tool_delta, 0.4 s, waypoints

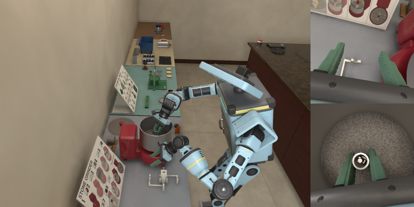R 25 1005 1155, -38 86 -34, -65 2 76, 24. L 10 1015 934, -72 70 1, 1 0 100, 63. Base. Camera 1197, 1 56 83, 100 -2 0

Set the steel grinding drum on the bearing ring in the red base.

R484500523500500501485 L500500499499500500500 B500500500
